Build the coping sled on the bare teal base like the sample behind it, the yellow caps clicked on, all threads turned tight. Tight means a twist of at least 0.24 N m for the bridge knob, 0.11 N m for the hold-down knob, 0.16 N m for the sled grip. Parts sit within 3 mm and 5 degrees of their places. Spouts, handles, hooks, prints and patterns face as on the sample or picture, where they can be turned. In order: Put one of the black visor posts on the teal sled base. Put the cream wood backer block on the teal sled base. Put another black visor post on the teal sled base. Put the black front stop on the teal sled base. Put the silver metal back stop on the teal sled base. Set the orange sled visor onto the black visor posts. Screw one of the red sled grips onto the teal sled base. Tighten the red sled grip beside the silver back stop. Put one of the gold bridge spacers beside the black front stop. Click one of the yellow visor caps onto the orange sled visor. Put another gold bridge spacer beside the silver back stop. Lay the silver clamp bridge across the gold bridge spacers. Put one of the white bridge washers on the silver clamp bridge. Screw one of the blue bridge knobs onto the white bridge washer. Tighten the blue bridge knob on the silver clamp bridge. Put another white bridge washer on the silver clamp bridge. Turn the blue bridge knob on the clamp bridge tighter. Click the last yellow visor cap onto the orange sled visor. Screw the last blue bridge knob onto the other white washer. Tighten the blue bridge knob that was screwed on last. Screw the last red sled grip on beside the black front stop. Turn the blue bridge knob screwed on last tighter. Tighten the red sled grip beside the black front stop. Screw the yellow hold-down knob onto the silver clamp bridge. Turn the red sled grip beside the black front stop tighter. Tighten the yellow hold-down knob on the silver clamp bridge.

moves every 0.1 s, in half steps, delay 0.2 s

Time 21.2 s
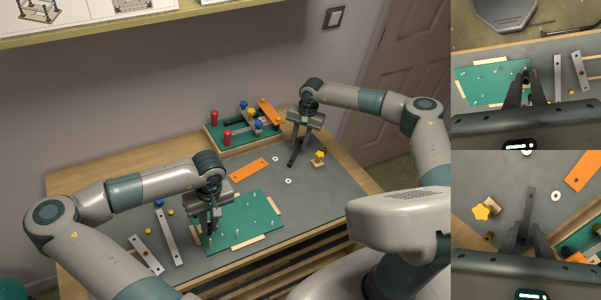C546 R573743487500600500411500545031e638659434 L491725382500600500409500458017e416657341

R499532497 L505524489
R499526497 L502528494
R499518497 L500532496
L499524497
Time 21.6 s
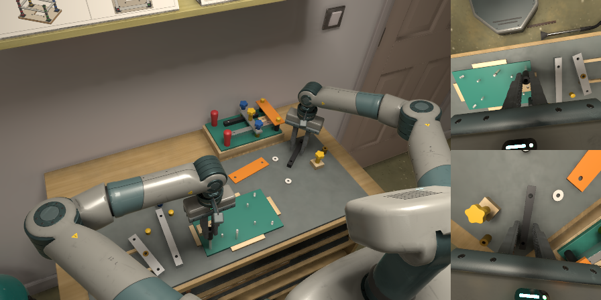C546 R573749488500600500411500546031e637662434 L491728380500600500409500458017e416659341

R499502497500500500479
hold
R499500497 L499500497501500503500
hold
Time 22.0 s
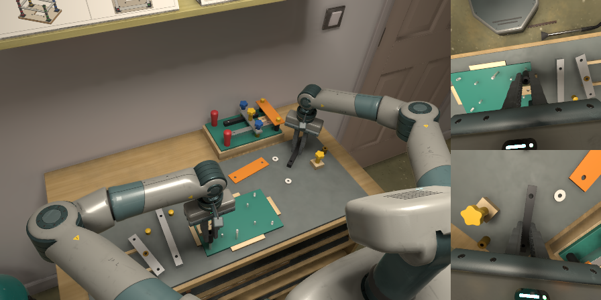C546 R573750488500600500411500546016e637663434 L491731380501600500409500458017e416662341

R499500497500500500494
hold
hold
hold
hold
